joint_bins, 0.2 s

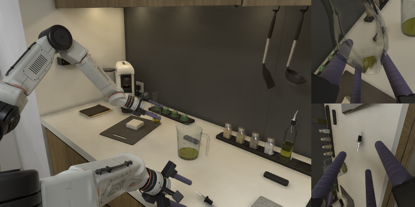R joints 110 13 59 100 34 46 -74, 693 131 98, 65 39 -65, 16 -91 -38, 76. L joints 158 44 -38 100 124 -36 17, 621 699 143, 88 16 -44, 5 -97 -25, 66. Torso joints 778. Camera 614 -505 657, -1 93 -35, 100 1 0

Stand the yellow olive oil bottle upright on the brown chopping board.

128 128 128 128 128 128 128 167 131 111 102 148 143 107 160 125 128
